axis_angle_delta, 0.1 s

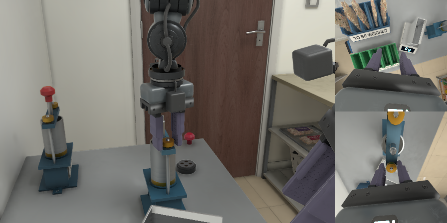R 466 26 208, 0 0 -100, -97 -26 0, 34. L 393 370 284, 41 -19 -89, -42 -91 0, 50. Camera 588 614 496, -19 -92 -35, -98 21 -1

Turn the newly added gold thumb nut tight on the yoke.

right position: 0.0 0.0 0.1; rotation: 0.00 0.00 1.00 26.5
left position: 0.0 0.0 0.0
